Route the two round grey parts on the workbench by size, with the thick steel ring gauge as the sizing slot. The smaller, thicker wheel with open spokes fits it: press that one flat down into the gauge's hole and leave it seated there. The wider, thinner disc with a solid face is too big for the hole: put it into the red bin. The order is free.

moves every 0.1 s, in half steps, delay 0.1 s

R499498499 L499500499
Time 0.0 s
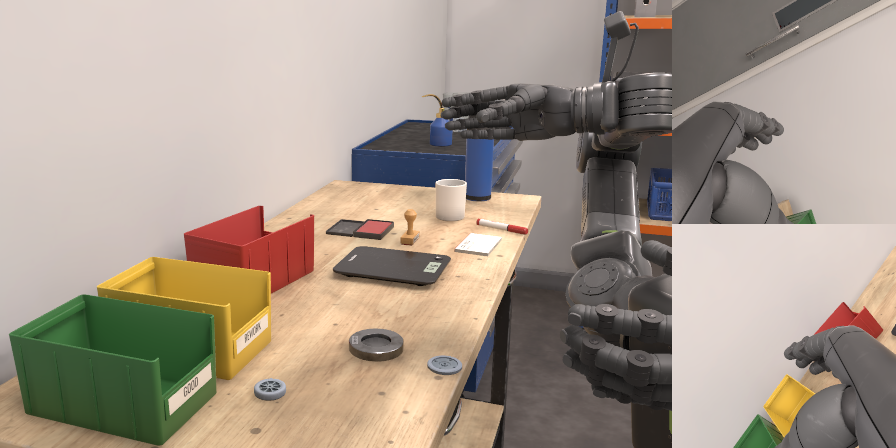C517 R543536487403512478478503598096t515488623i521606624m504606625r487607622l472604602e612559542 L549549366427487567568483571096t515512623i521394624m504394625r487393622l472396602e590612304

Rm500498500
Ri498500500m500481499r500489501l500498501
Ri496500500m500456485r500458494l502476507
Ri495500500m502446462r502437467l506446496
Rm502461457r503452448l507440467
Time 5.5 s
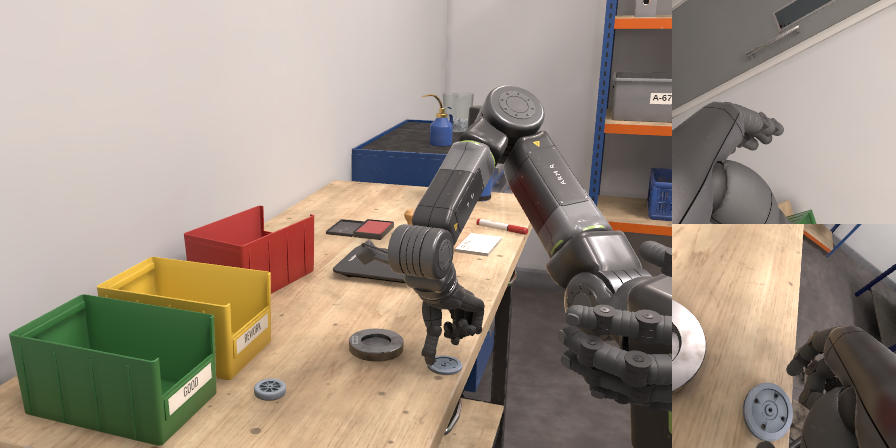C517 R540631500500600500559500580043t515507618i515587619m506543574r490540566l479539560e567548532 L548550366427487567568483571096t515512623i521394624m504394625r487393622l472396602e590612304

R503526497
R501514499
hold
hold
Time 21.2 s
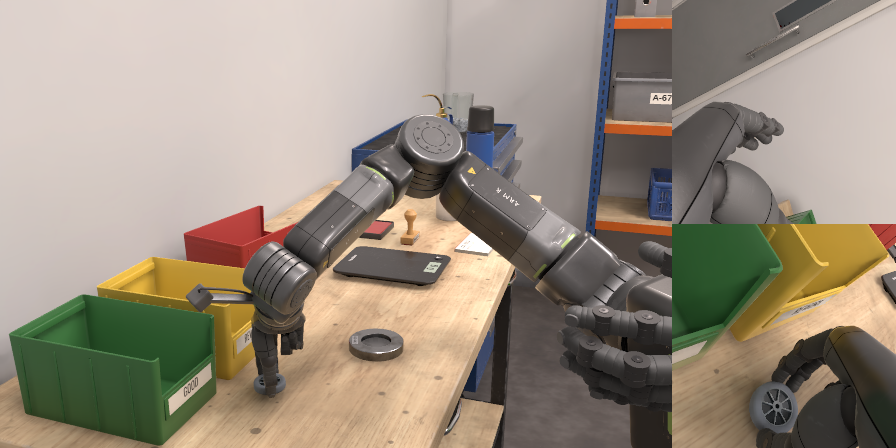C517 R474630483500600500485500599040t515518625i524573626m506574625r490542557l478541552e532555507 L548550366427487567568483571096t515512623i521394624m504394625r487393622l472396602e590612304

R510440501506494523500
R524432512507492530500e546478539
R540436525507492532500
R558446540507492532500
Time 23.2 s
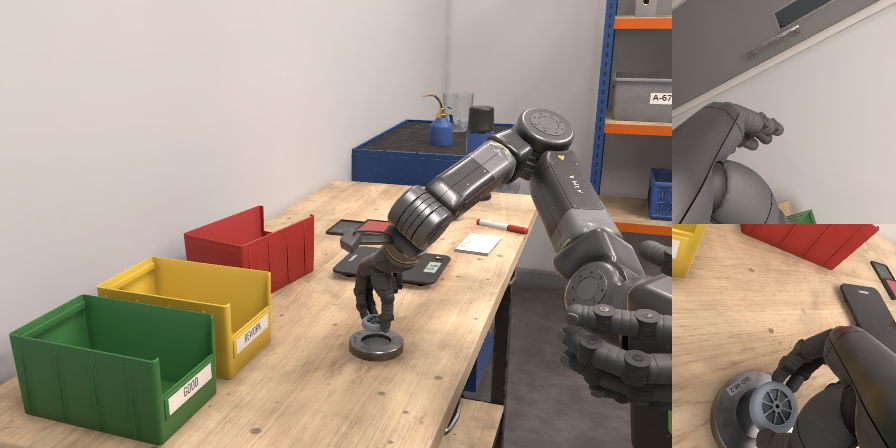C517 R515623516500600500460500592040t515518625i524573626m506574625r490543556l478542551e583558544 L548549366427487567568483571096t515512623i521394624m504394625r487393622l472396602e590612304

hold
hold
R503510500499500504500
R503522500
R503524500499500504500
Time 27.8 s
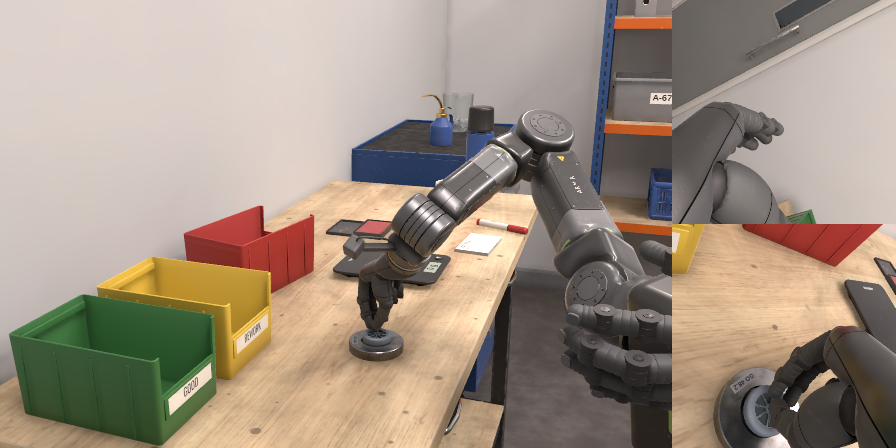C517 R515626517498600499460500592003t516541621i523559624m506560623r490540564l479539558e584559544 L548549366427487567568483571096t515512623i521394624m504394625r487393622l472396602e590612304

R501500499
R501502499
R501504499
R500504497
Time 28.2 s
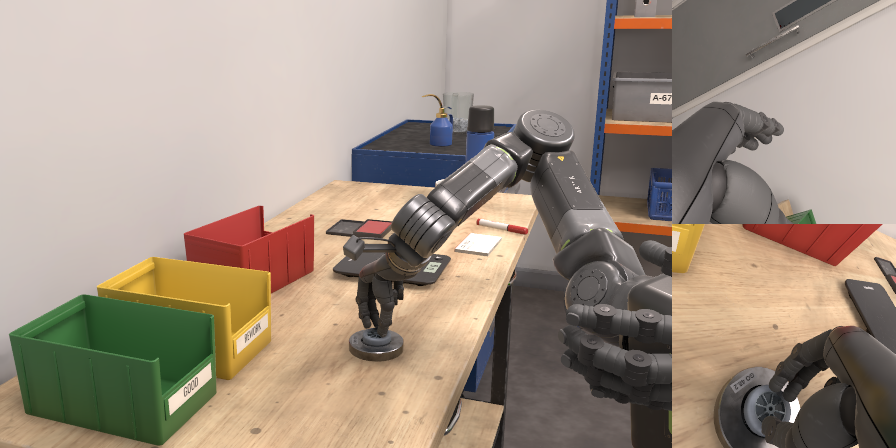C517 R515626517498600499460500592021t515529624i524565625m506564625r490540566l479539560e584559544 L548549366427487567568483571096t515512623i521394624m504394625r487393622l472396602e590612304

R500508497
R501514499
R501522499
R501530499
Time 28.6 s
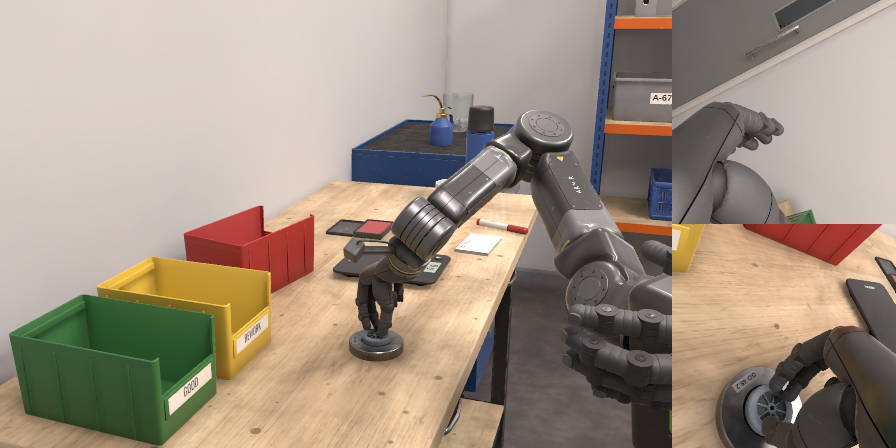C517 R515627516497600499460499592020t515529624i524565625m506564625r490540566l479539560e583559544 L549549366427487567568483571096t515512623i521394624m504394625r487393622l472396602e590612304

R501536499i500501500
R501538501t501504500i500498500m500498500r500500499l500500499
R501538501t501509498i499495499m500495499r500500497l500500497
Rt502516496i499492498m500492498l501500497
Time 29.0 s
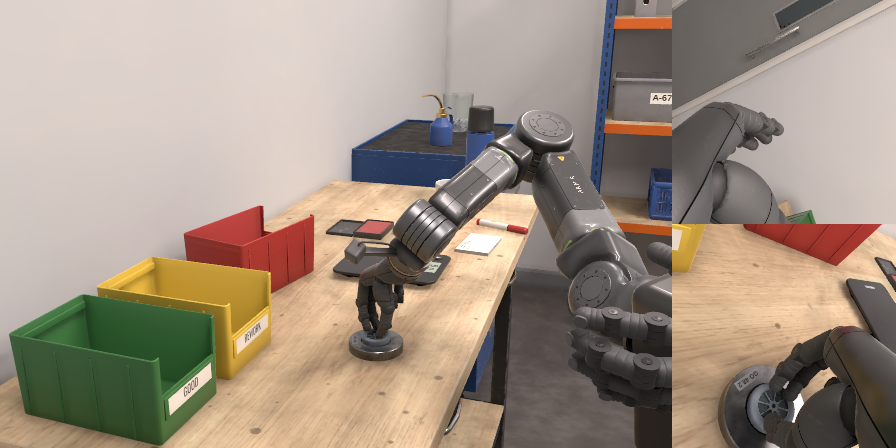C517 R515627516496600500460499592017t515532623i524564625m506564624r490540565l479539559e583560544 L549550365427487567569483571096t515512623i521394624m504394625r487393622l472396602e590612304

R500528503t502516496i499493498m500493498r500500497l501501497
R501512501t501507498i500497499r500500497l501501497
R506502497t499497501i500501501m500502503r500500497
R507500496t498483505i501510503m500511506r500500504l500499504
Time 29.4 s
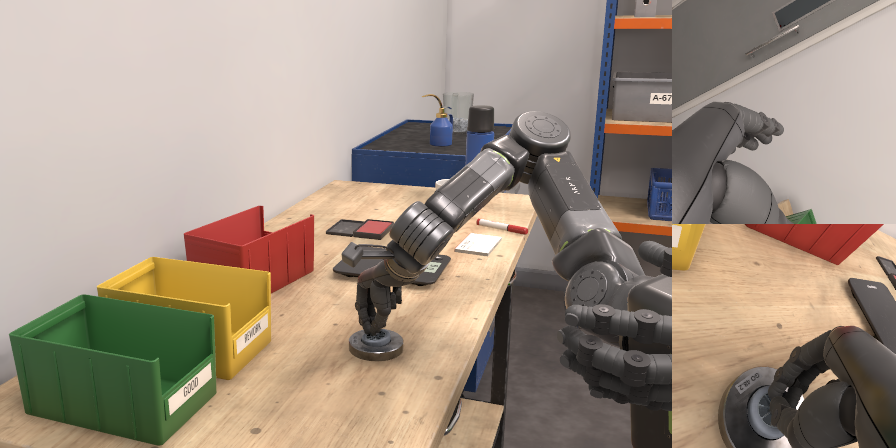C517 R514629517497600500460499592000t517546619i523557623m506556620r490540561l479540555e583560544 L548550366427487567569483571096t515512623i521394624m504394625r487393622l472396602e590612304

Ri501511503m500513507
Rt499485504i501507502m500513506l500500504
Rt499487503i500501500m501512505
Rt499488502i500498499
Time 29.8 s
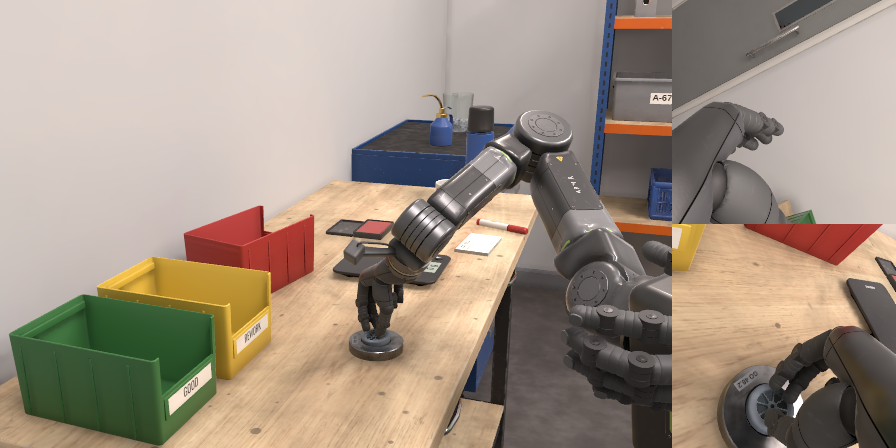C517 R515628516497600500460499592015t516535623i524567626m506562624r490540566l479539560e583559544 L549549365427487567568483571096t515512623i521394624m504394625r487393622l472396602e590612304

R500500500500500500500t499488502m501510504
Ri500499500
Rt499491502
Rt500501500m500505502
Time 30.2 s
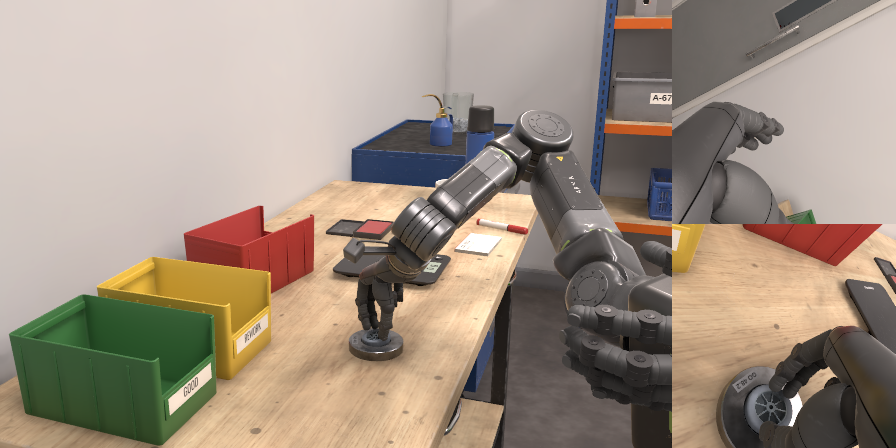C517 R515627516497600500460499592028t515523625i524565625m507568627r490540566l479539560e583559544 L549549366427487567568483571096t515512623i521394624m504394625r487393622l472396602e590612304

Rt500506499m500504501
Rt500509499i500497500m500497500
R504500501499500496500t501508498m500495498
R506496503499500493500t502518495i499492498m499489496r500500498l500500498
R509496503500500494500t503528489i498488495m499485493r500500497
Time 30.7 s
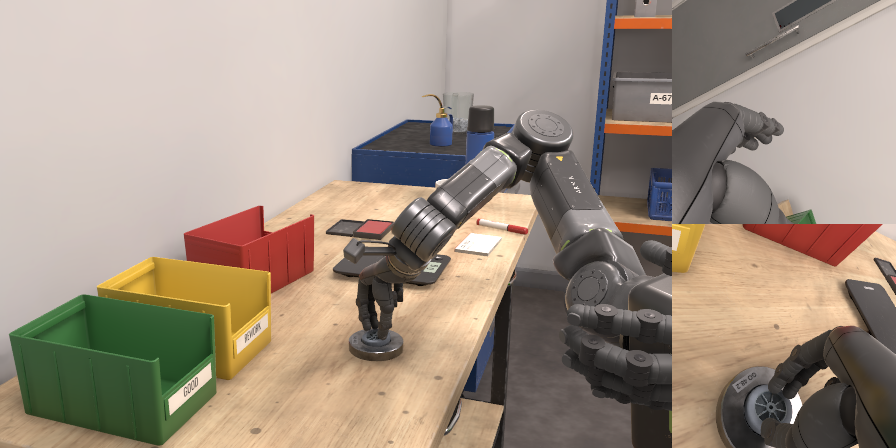C517 R515627517498600500460499592022t515528625i524563625m507566626r490540566l479539560e583559544 L549549366427487567568483571096t515512623i521394624m504394625r487393622l472396602e590612304

R509498503t502522491i498490496m499489495r500500497l501500497
R508504500t501511496i499494498m500494498r500500497
R504508499t499487505i501505502m500506504r500500503l500500502
R499508499t499484506i501506503m501509505r500500502l500500502
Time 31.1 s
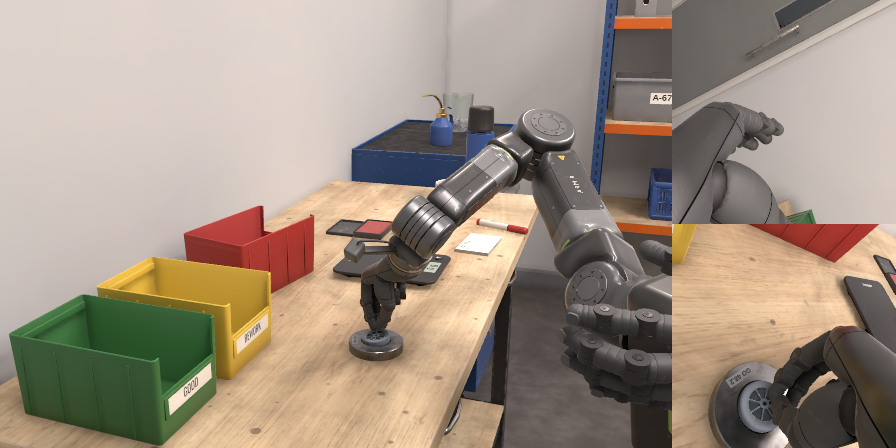C517 R516627517500600500460500592000t516548618i522556623m506553621r490540562l479539557e584559544 L548549366427487567568483571096t515512623i521394624m504394625r487393622l472396602e590612304

R496506499r500500502
Rt499490503i501503501m501509504r500500502l500500501
R497508497t499490503m500508504
Rt500489503m500508504
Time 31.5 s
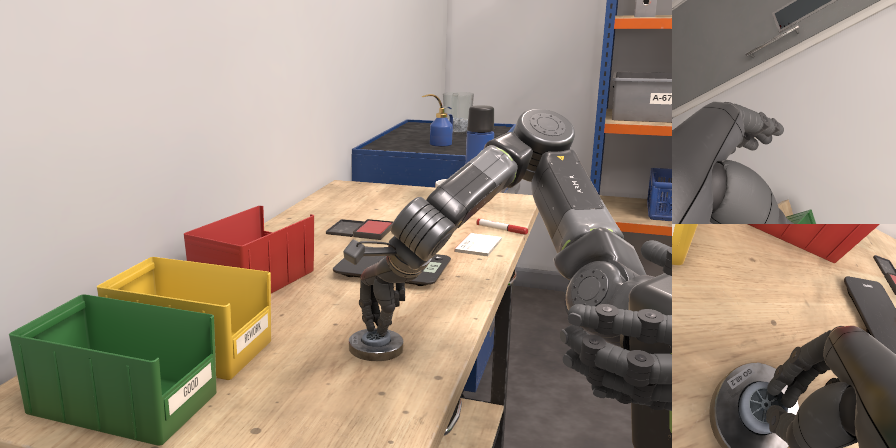C517 R516628517500600500460500592007t515538623i524562626m506558623r490540565l479539559e584559544 L549549366427487567568483571096t515512623i521394624m504394625r487393622l472396602e590612304

Rt500489502m500508503
Rt501489502
Rt501489502m501508502
Rt501489503m501507503
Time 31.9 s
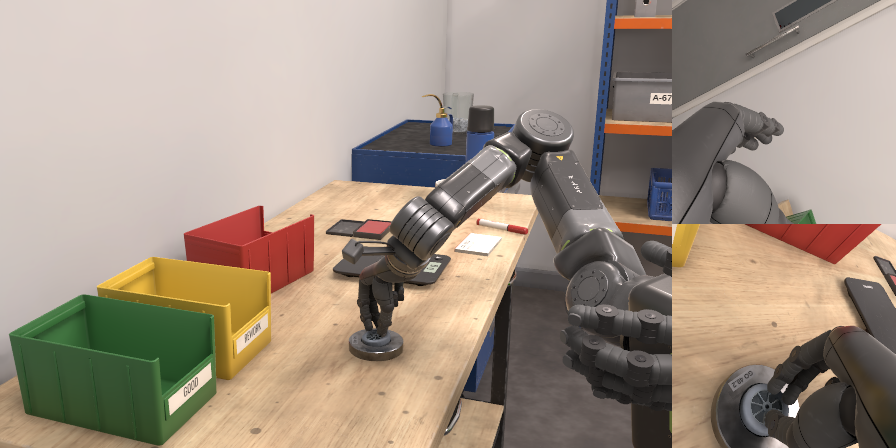C517 R515627517500600500460500592012t515534623i524562626m506561625r490540566l479539560e583559544 L549549366427487567568483571096t515512623i521394624m504394625r487393622l472396602e590612304

R500514497t501489503
R500520497t501489502
R501526496
R501530496t501489502m500501501
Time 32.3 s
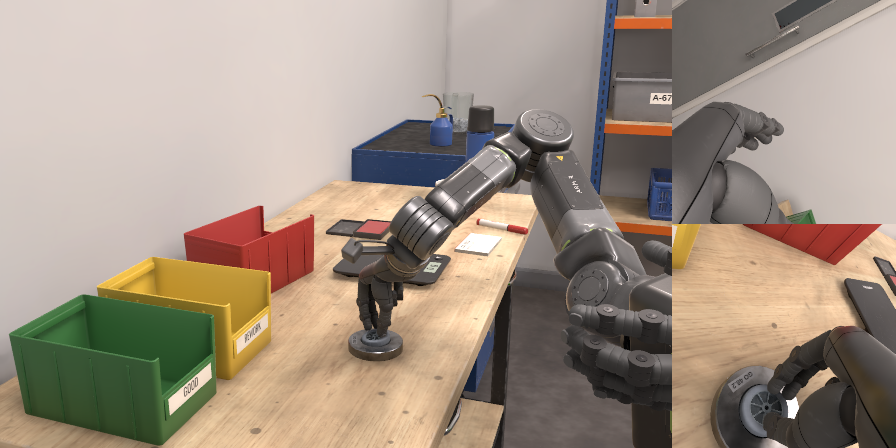C517 R515627517499600500461500592017t515533624i524562626m507566626r490540566l479539560e583559544 L549549365427487567568483571096t515512623i521394624m504394625r487393622l472396602e590612304

R499536496t500489502m500500501
R499540496m499499501
R499544496m500498500
hold
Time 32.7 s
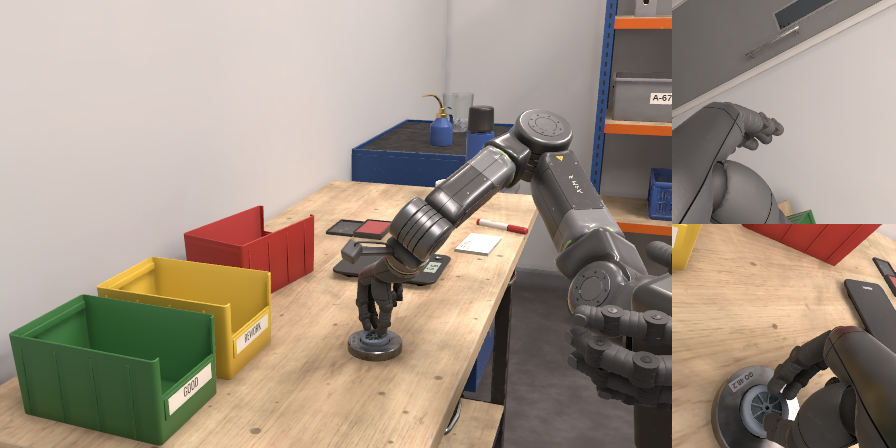C517 R515627517499600501461499592017t514532624i524562626m506566626r490540566l479539560e582559544 L550549365427487567569483571096t515512623i521394624m504394625r487393622l472396602e590612304

R501544496t502489503m500497501
Rm500496500
R503536497
R506526497m500495500
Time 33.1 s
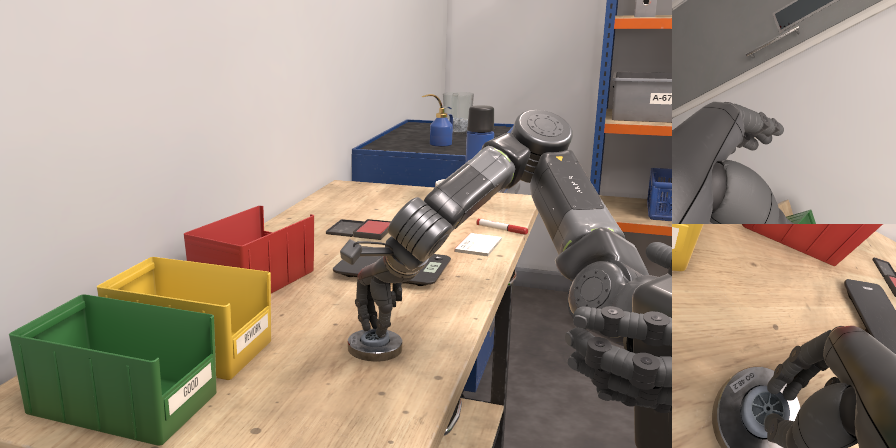C517 R514627517499600501461499592017t514532624i524562626m506566626r490540566l479539560e582560544 L549550365427487567569483571096t515512623i521394624m504394625r487393622l472396602e590612304

R506520497t503488503m500494500
Rt503488503
Rm500494499
Rt503489502
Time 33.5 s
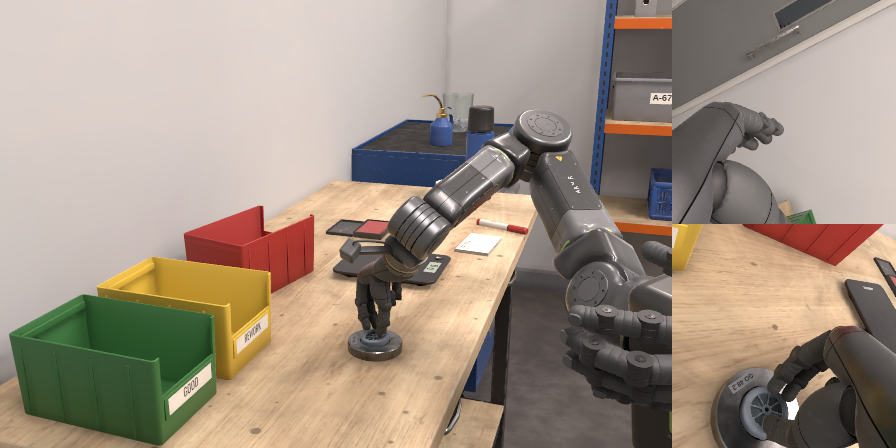C517 R514627518499600500461500592017t514531625i524562626m506564627r490540566l479539560e583559544 L549549366427487567568483571096t515512623i521394624m504394625r487393622l472396602e590612304

Rt503489502m500495498
R504520496
R504510496
R504500499t502488502m500502500
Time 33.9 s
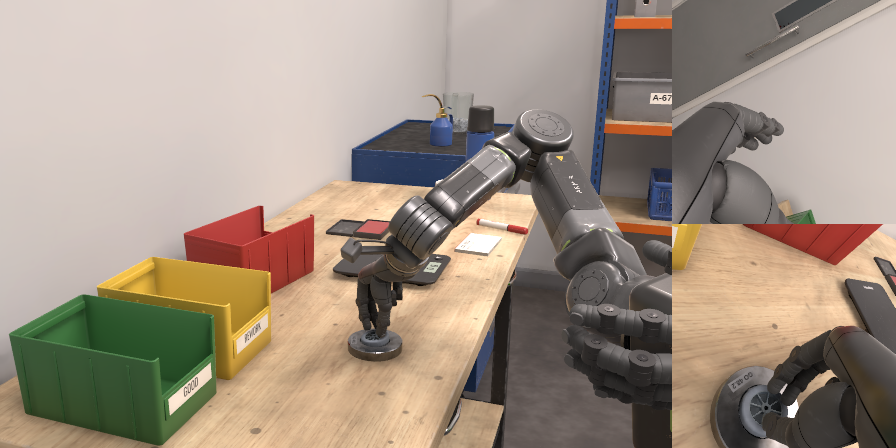C517 R515627517499600500460500592013t515533625i524562626m507559625r490540566l479539560e583559544 L549549365427487567568483571096t515512623i521394624m504394625r487393622l472396602e590612304

R507496501t502487501m500503500
R513494504t500490501
R516496507t499501499
R514498506t498509498
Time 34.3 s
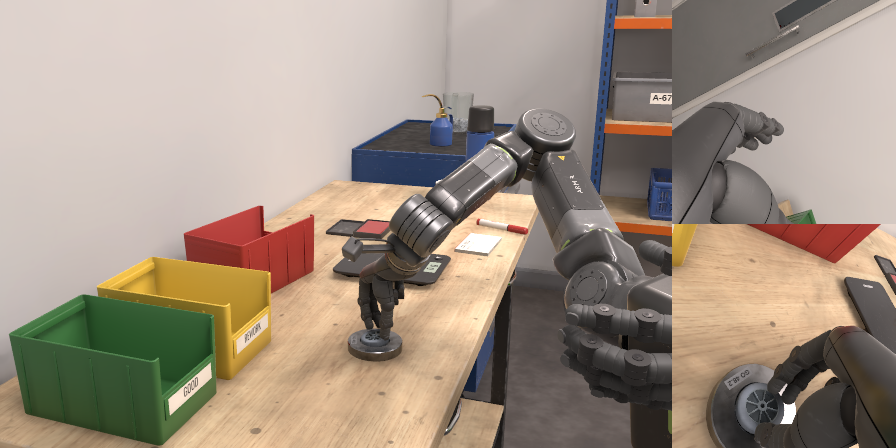C517 R516627518500600499460501592026t517521626i524562626m507561625r490540566l479539560e585558544 L548549366427487567568483571096t515512623i521394624m504394625r487393622l472396602e590612304

Rt498509498
Rt499506499
L500500497
hold
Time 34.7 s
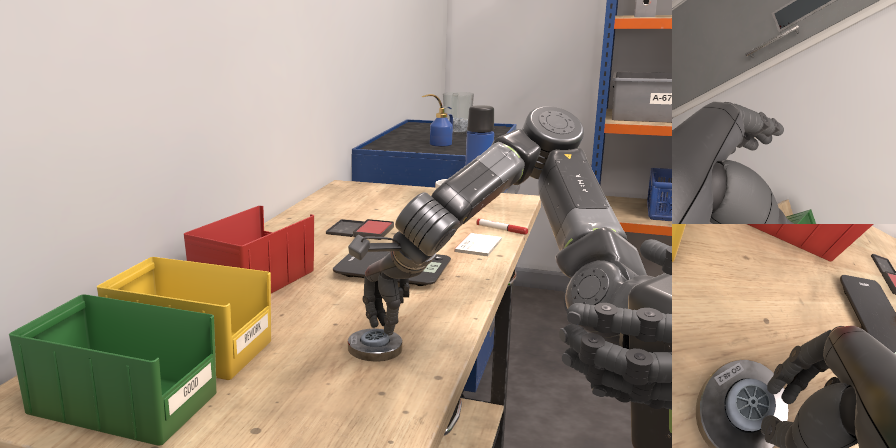C517 R518627519500600500460500592017t515530624i524562626m507562625r490540566l479539560e587558544 L549549366427487567568483571096t515512623i521394624m504394625r487393622l472396602e590612304

hold
R500498500
R500500503
R500504503
R500510500
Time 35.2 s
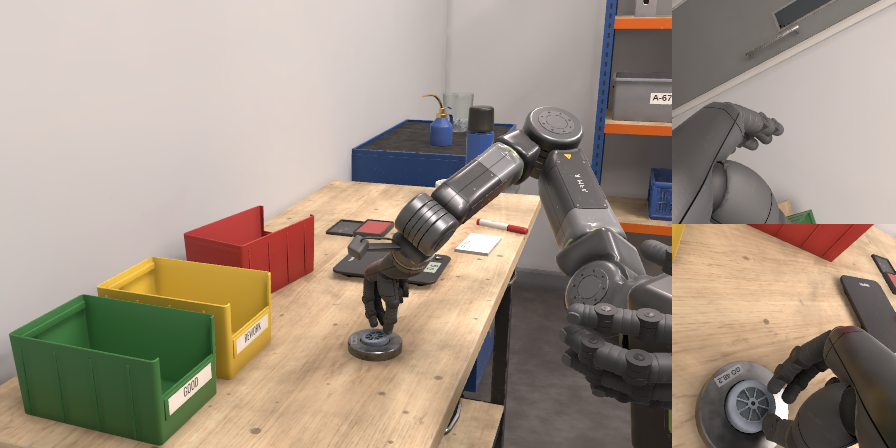C517 R518627519500600500460500592016t516531624i524562626m507562625r490540566l479539560e587558544 L549549366427487567568483571096t515512623i521394624m504394625r487393622l472396602e590612304

R501516499
R500524497
R499528499
R499534499
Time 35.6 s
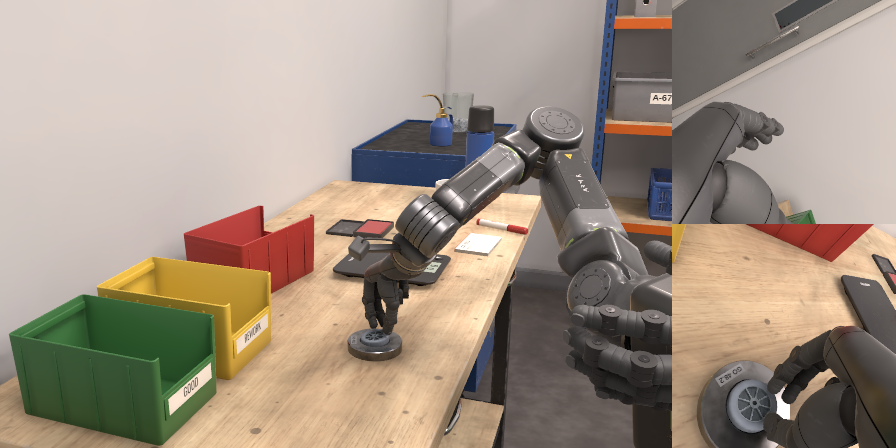C517 R517627519499600499460500592014t514533624i524562626m507562625r490540566l479539560e587558544 L549549365427487567569483571096t515512623i521394624m504394625r487393622l472396602e590612304

R499536501
R499536501
R499528504t502496503
R500516506
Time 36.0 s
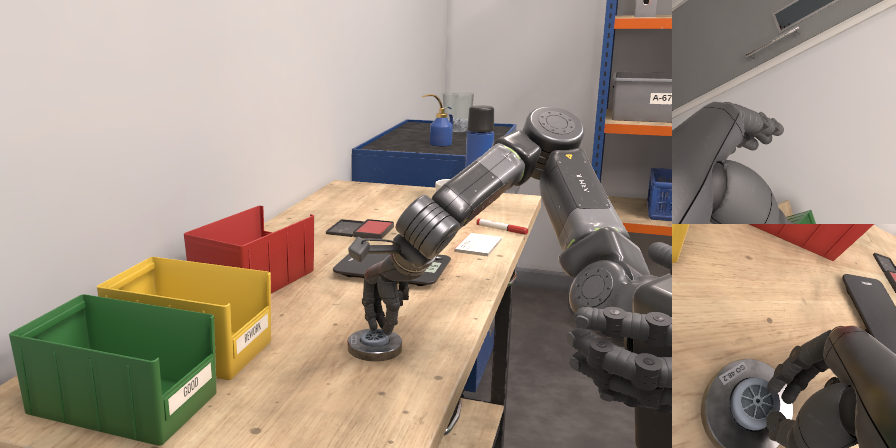C517 R517627518499600499460500592013t513534623i524562626m507562625r490540566l479539560e586559544 L550549365427487567569483571096t515512623i521394624m504394625r487393622l472396602e590612304

R500512506t503495503
Rt503495502
hold
R501514499
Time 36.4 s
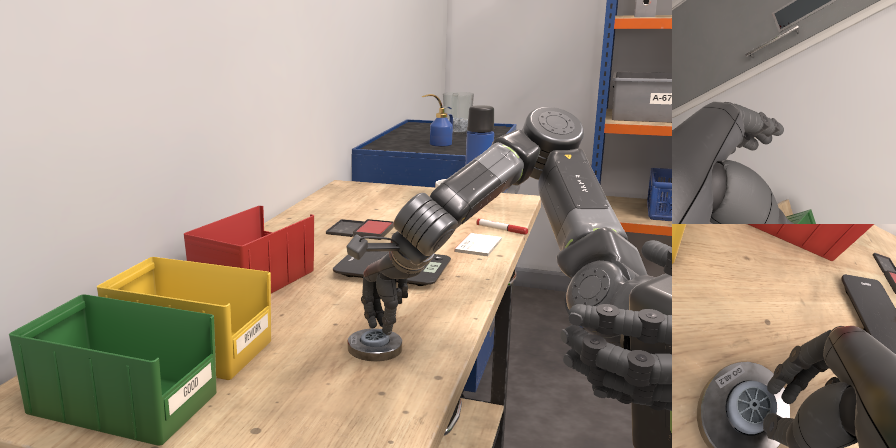C517 R517627519500600499461501592015t514532625i524562626m507562625r490540566l479539560e587558544 L549549365427487567569483571096t515512623i521394624m504394625r487393622l472396602e590612304

hold
R501512499t503494501i500502500m500503501
R501498499t503487500i500507499m500508500
R499486499501496499500t503479500i500512500m500513500
R496482499500486497500t501473499i500516500m500516500
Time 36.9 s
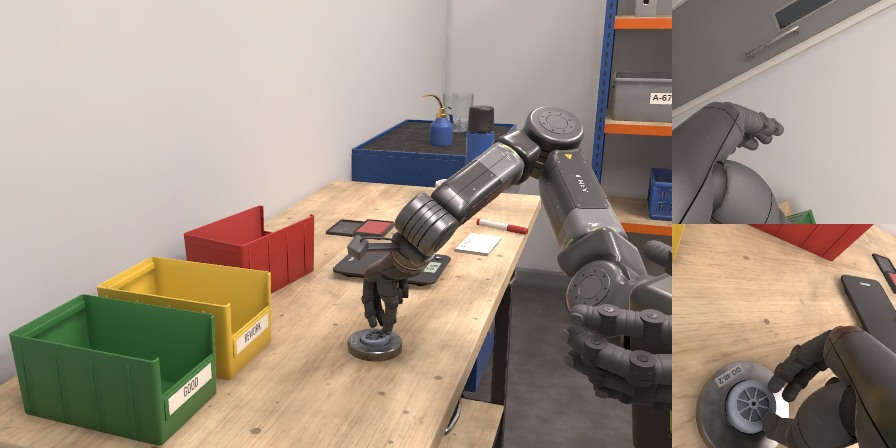C517 R518627519500600499460501592021t516529625i524565625m507565625r490540566l479539560e587558544 L549549365427487567568483571096t515512623i521394624m504394625r487393622l472396602e590612304

R496484496499474496500t498484499i500517500m500517500
R496492496497466494500t498488499i500517500m500517500
R496494496496462496500t498494500i500513500m500512500
R494494497496462496500
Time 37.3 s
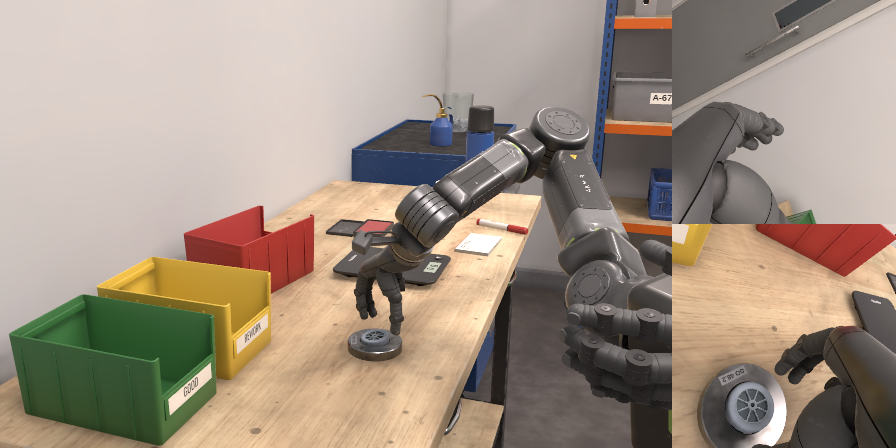C517 R517624519503600498447503585068t516504624i524586626m507587625r490540566l479539560e591558544 L549549366427487567568483571096t515512623i521394624m504394625r487393622l472396602e590612304

R493494496496462496500
R493496496497462494500
R493498496497462494500
R493498496496464496500
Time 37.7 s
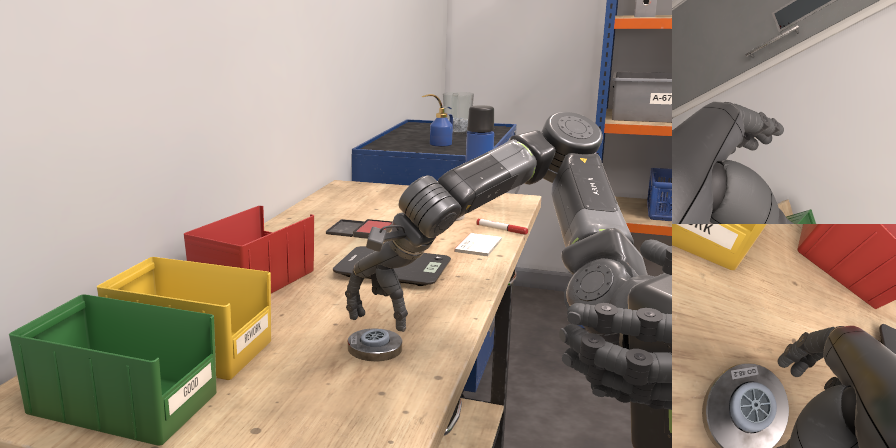C517 R515624518507600497427507568078t515500624i524593626m507593625r490540566l479539560e596561545 L549549366427487567569483571096t515512623i521394624m504394625r487393622l472396602e590612304

R493498496496464496500
R493498496496462496500
R493500496497462494500
R493502496497464494500
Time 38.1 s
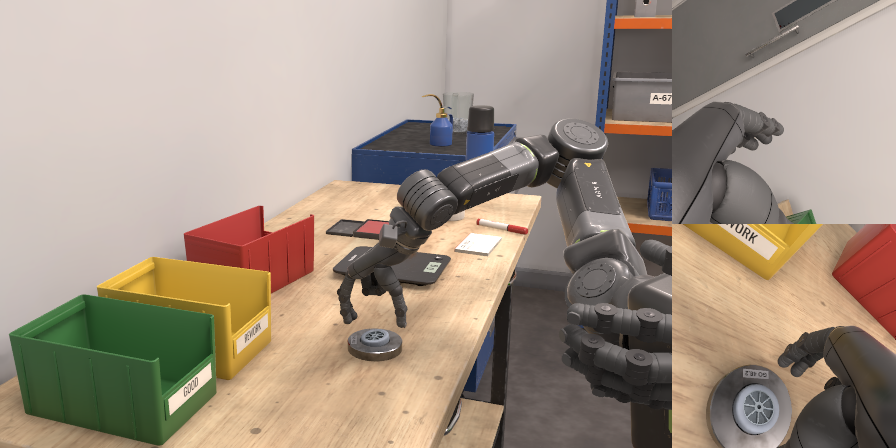C517 R514624518511599496413512548078t515500624i524593626m507593625r490540566l479539560e599564547 L549549366427487567569483571096t515512623i521394624m504394625r487393622l472396602e590612304

R491502494497464494500
R491502494496466496500
R494502494497470497500
R496502496497476497500
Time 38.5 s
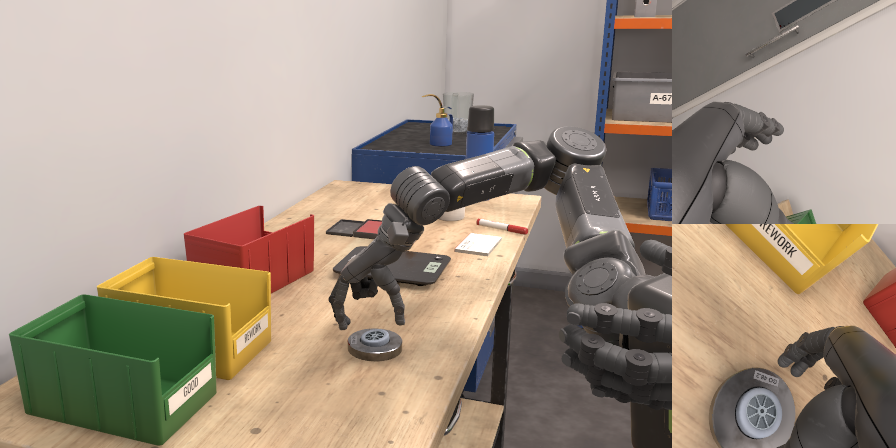C517 R512624517516599497404516525078t515500624i524593626m507593625r490540566l479539560e599567548 L549549366427487567569483571096t515512623i521394624m504394625r487393622l472396602e590612304

R497500497499480499500
R497500497
R500498497500496500500
hold
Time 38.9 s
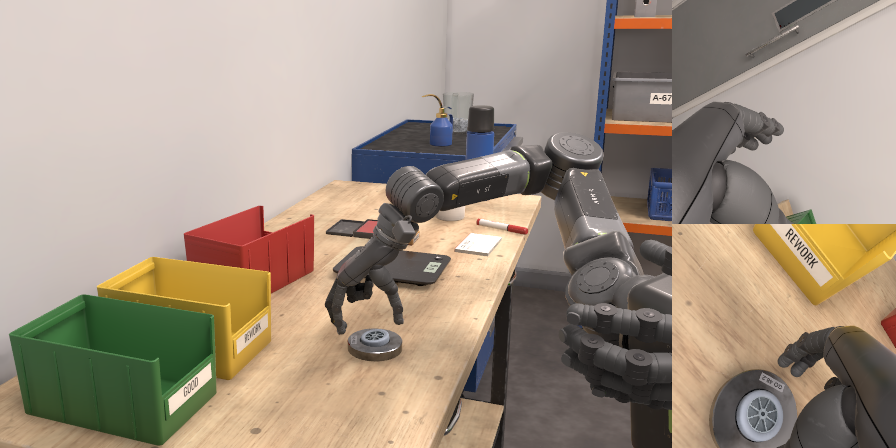C517 R512625517517599498402517511078t515500624i524593626m507593625r490540566l479539560e599569549 L549549366427487567568483571096t515512623i521394624m504394625r487393622l472396602e590612304

hold
R500498497500498500500
R497504497501490501500
R496510496500484503500
R497516497500486503500
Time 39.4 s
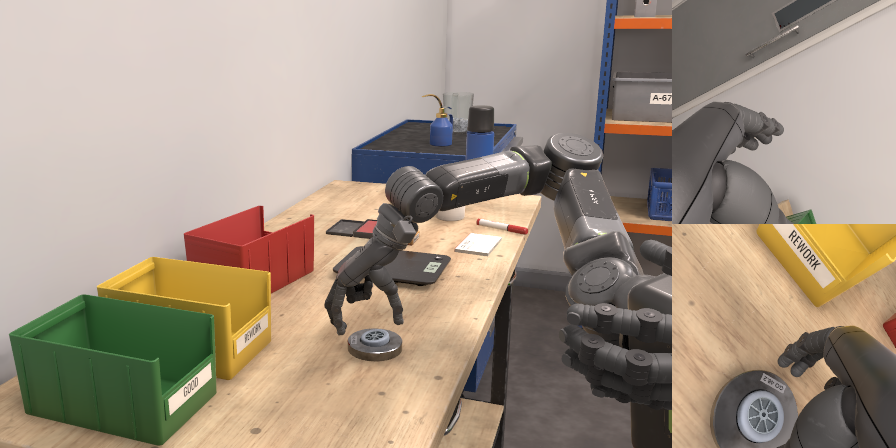C517 R511625517517599498402517509078t515500624i524593626m507593625r490540566l479539560e598570549 L549549366427487567568483571096t515512623i521394624m504394625r487393622l472396602e590612304

R500520497
R501520499
R501518499
R501510499
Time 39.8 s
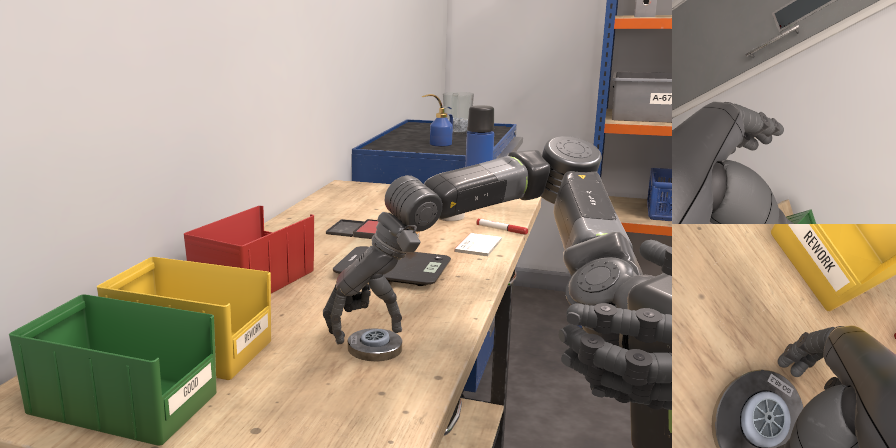C517 R511629517516599499401516502078t515500624i524593626m507593625r490540566l479539560e598571550 L549549366427487567568483571096t515512623i521394624m504394625r487393622l472396602e590612304

hold
hold
Rt500503500i500498500m500497500
Rt500509500i500493500m500492500
Rt500505500i500490500m500495500
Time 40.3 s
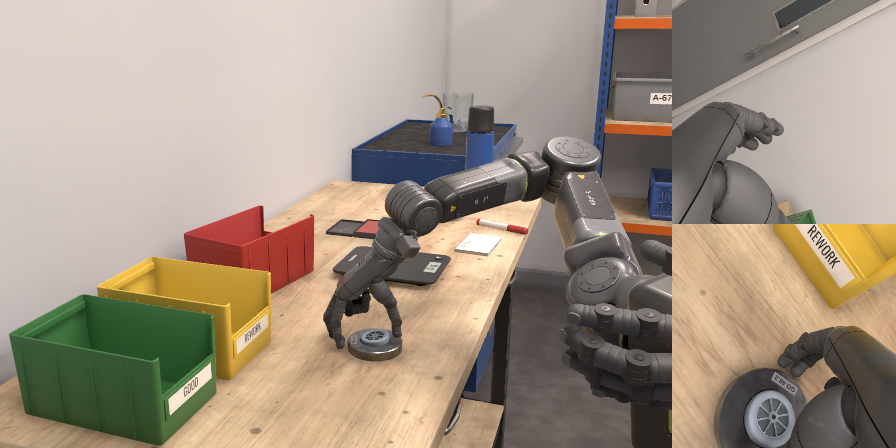C517 R511631517516599499401516503077t515501624i524593626m507592625r490540566l479539560e598571550 L549549366427487567568483571096t515512623i521394624m504394625r487393622l472396602e590612304

Rt500505500i500496500m500495500
Rt500504500m500496500
Rt500509500i499496500m500496499r500500499l500500499
Rt501522498i499489499m499490498r500500497l500500498
Rt502536493i498481498m499483496l501500497
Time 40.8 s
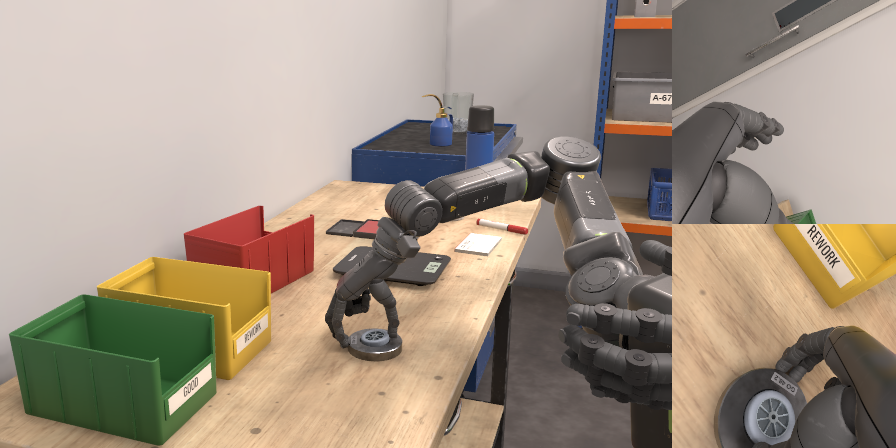C517 R511631517516599499401516503063t515508624i524586626m507586625r490540566l479539559e598571550 L549549366427487567568483571096t515512623i521394624m504394625r487393622l472396602e590612304

Rt503537492i498481498m500482496r500500497
Rt502533494i498481498m500482497r500500497l501501497
Rt500501500i500498500m500498500r500500502l500500502
R500498497r500500502l500500502
